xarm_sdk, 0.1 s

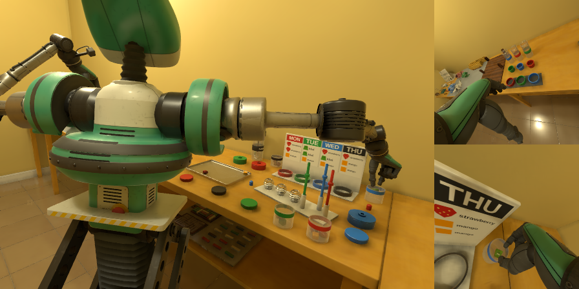R 364 -801 81, 0 -1 -100, 47 -88 1, 11, tips 15 28 124, 15 63 126, 6 45 63, -10 41 57, -22 41 51. L 378 381 340, 0 0 -100, -100 0 0, 96, tips 15 12 123, 21 -106 124, 4 -106 125, -13 -107 122, -28 -104 102. Base. Camera -507 -305 408, 96 14 -25, 15 -99 5
right.set_servo_cartesian([364.3, -800.9, 81.2, 179.6, 0.2, 28.0])
right.set_gripper_position(99)
right.move_thumb(15.3, 27.7, 124.3)
right.move_index(15.1, 63.2, 125.7)
right.move_middle(6.3, 44.5, 63.1)
right.move_ring(-10.2, 41.5, 56.7)
right.move_little(-21.9, 41.3, 51.4)
left.set_servo_cartesian([378.5, 381.1, 340.3, 180.0, 0.0, -90.0])
left.set_gripper_position(850)
left.move_thumb(15.0, 12.0, 123.1)
left.move_index(21.1, -105.7, 124.2)
left.move_middle(4.0, -106.2, 125.3)
left.move_ring(-12.5, -106.9, 121.5)
left.move_little(-28.1, -104.4, 102.2)
base.move(0.0, 0.0, 0.0)

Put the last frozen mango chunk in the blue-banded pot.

right.set_servo_cartesian([367.7, -753.9, 84.9, 179.6, 0.2, 25.0])
right.set_gripper_position(182)
right.move_thumb(15.4, 21.0, 124.3)
right.move_index(15.4, 71.1, 125.7)
right.move_middle(6.3, 43.5, 71.1)
right.move_ring(-10.2, 42.5, 61.7)
right.move_little(-21.9, 40.2, 55.4)
left.set_servo_cartesian([378.3, 381.7, 340.1, 180.1, 0.0, -90.0])
base.move(0.0, 0.1, 0.0)
